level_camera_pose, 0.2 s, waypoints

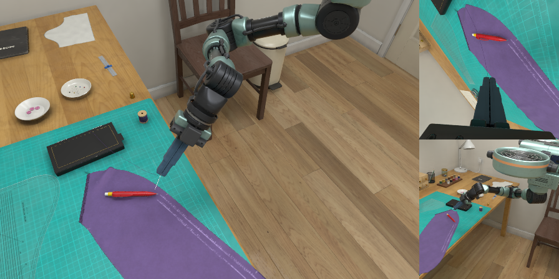R -103 574 397, -54 75 -38, 83 53 -15, 0. Camera 732, 0 76 65, 100 0 0
R474643349446575462583553485000

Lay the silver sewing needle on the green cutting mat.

R479652338452578459587537467000
